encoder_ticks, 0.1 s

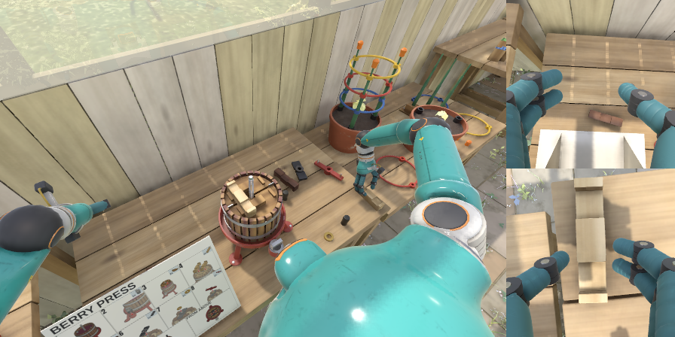R joints 74 74 -118 61 -56 69 81, 309 -576 47, -46 3 -89, 6 100 0, 44, tips 0 -31 145, 12 30 146, -12 30 147. L joints 81 98 -57 118 -102 64 -42, 517 358 413, 65 0 -76, 0 -100 0, 57, tips 0 37 145, 12 -36 146, -12 -37 147. Torso joints 477. Base. Camera 56 173 905, 56 -35 -75, -54 -84 -1
2888,2894,707,2740,1412,2836,2971,44,0,-31,145,12,30,146,-12,30,147,2967,3161,1400,3395,893,2778,1575,57,0,37,145,12,-36,146,-12,-37,147,477,0,0,2048

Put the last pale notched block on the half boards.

2872,2885,709,2734,1415,2822,2970,35,0,-23,143,12,24,145,-12,24,146,2967,3161,1400,3395,893,2778,1575,57,0,37,145,12,-36,146,-12,-37,147,477,0,0,2048
